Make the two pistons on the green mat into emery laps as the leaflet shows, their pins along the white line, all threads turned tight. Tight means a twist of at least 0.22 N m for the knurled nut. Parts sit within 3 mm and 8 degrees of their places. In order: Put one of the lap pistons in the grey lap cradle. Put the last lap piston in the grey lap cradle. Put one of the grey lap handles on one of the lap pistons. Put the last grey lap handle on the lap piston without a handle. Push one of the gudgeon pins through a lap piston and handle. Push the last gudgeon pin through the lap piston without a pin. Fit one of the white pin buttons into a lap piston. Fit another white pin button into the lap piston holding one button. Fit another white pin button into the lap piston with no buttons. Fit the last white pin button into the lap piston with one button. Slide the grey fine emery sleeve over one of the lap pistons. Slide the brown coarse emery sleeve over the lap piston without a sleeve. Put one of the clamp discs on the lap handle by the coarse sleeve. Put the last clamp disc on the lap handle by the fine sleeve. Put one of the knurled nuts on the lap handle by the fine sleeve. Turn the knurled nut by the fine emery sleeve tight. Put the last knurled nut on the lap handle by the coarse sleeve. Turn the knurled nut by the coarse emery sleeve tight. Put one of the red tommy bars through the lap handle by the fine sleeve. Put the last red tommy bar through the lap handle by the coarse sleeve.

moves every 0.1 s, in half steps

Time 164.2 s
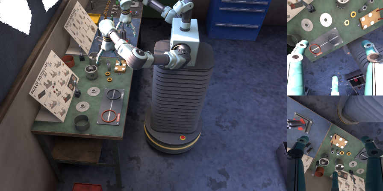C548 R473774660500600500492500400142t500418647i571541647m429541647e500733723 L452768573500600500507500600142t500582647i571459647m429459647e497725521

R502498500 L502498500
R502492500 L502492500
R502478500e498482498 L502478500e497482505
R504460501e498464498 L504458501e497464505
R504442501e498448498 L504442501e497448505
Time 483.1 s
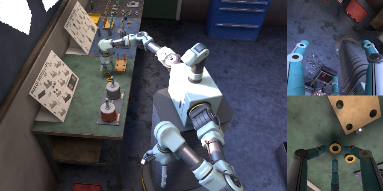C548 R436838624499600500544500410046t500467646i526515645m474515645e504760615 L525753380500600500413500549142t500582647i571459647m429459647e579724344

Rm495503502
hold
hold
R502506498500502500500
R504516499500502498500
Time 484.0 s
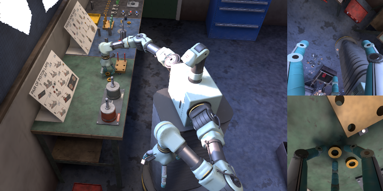C548 R437845624501600500543500410053t500466646i530517646m470517647e503763613 L525753380500600500413500549142t500582647i571459647m429459647e579724344

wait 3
R502498498
hold
Rm499500500
hold
hold
Rt500504500i496498500m504498500
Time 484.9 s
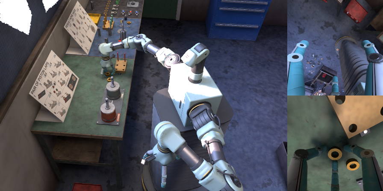C548 R437846624500600500543500410052t500466646i530517646m471517646e502764613 L525753379500600500413500549142t500582647i571459647m429459647e579724344

hold
Rt500504500m504498500
Rt500504500i497498500m504498500
Rt500504500i497498500m504498500
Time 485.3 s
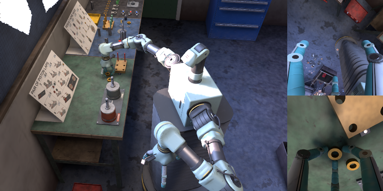C548 R437846624500600500543500410043t500471646i526515646m474515646e502764613 L525753379500600500413500549142t500582647i571459647m429459647e579724344

Rt500504500i497498500m504498500
Rt500504500i497498500m504498500
Rt500499500i497498500m504498500
Rt500499500i497498500m504498500
Rt500505498i495497498m505497498
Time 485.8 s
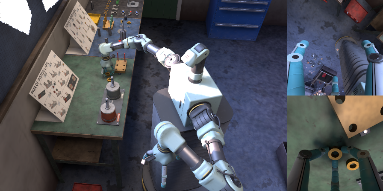C548 R437846624500600500543500410036t500473647i523512647m478512647e502764613 L526753379500600500413500549142t500582647i571459647m429459647e579724344

Rt500514495i485492493m515491492
Rt500521491i476487486m524486485
Rt500521491i475486485m525485485
hold
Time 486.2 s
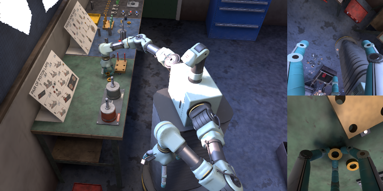C548 R437846624500600500543500410032t500476646i521512645m480512645e502764613 L525753380500600500413500549142t500582647i571459647m429459647e579724344

Rm524486486
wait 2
R502480498
R502460498500498500500
R503422496500488502500
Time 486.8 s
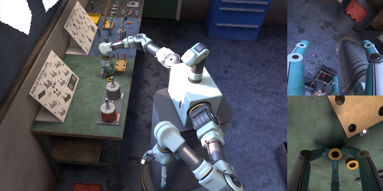C548 R437844624501600500543500410032t500476646i521512645m480512645e503763613 L525753380500600500413500549142t500582647i571459647m429459647e579724344

R506390491500472502500
R511362478500446502500
R517352459500420500500
R521362437500396500500
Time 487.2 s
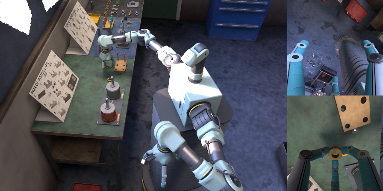C548 R438825621499600500565500424031t500476646i521512645m480512645e508755618 L526753380500600500413500549142t500582647i571459647m429459647e579724344

R526382424500380500500
R529410412500370502500
R532430405500366502500
R534444397500366502500
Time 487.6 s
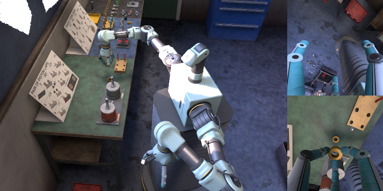C548 R442808607498600500599501484031t500476646i521512645m480512645e512751620 L525753379500600500413500549142t500582647i571459647m429459647e579724344

R535450391502368502500
R539450379502370502500
R542450368502378502500e476494489
R542454366502400500500m524487487e466498485
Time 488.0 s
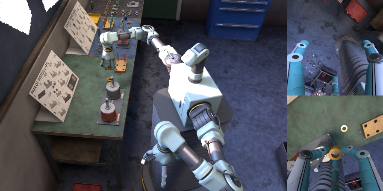C548 R447800588497600499583503555031t500476646i521512645m480512645e511750620 L525753380500600500413500549142t500582647i571459647m429459647e579724344

R541464374500424500500e459498479
R533484401500450500500
R524500432500470500500
R514506462
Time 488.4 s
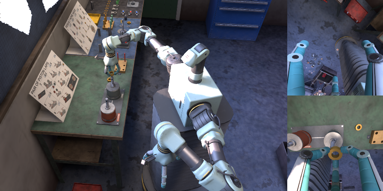C548 R453797570497600499558502581031t500476646i522511645m481513646e506750617 L525753379500600500413500549142t500582647i571459647m429459647e579724344

R508504483498494500500
hold
hold
hold
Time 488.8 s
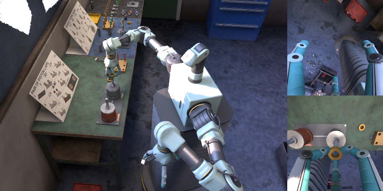C548 R453798568497600499556503583031t500476646i522511645m481513646e505750616 L525753379500600500413500549142t500582647i571459647m429459647e579724344

R502498500t500520490i474488485m523485486
hold
hold
hold
R502500502
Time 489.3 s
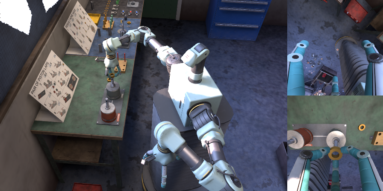C548 R453798568497600498556503583031t500477645i521512645m481513646e505750616 L525753379500600500413500549142t500582647i571459647m429459647e579724344

R502506502500500498500
R502522502
R500538502
R500556500
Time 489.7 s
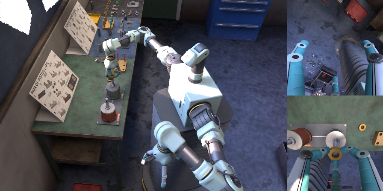C548 R453801568498600499556502583031t500477645i521512645m481513646e506751616 L526753379500600500413500549142t500582647i571459647m429459647e579724344

R502570500
R504574501
R504570501
R504554501
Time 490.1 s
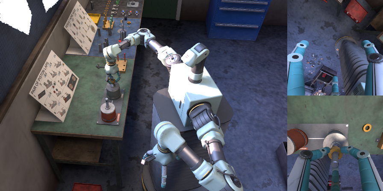C548 R453811568499600499556502583031t500477645i521512645m481513646e506755617 L525753379500600500413500549142t500582647i571459647m429459647e579724344

R502538500i474488486
hold
R502508500
hold
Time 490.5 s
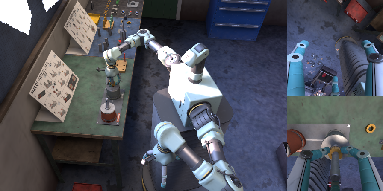C548 R453818568498600499556502583031t500477645i521512645m481513645e506756617 L526753379500600500413500549142t500582647i571459647m429459647e579724344

hold
hold
R504502503500544498500t500517492i477490489m520486489
R504502503498588498500t500516493i479492490m518488491
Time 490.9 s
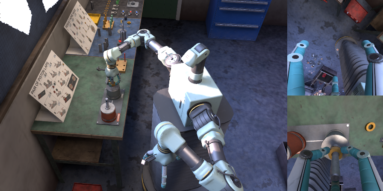C548 R453818568498600499565502576031t500477646i521512645m481513646e506756616 L526753379500600500413500549142t500582647i571459647m429459647e579724344

R504502503498622498500t500515494i480493491m516488492
R504502503498634498500t500514494i481493492m515489492
R504502501498638498500t500513494i482494492
R504502501498640500500i483494493m515490493
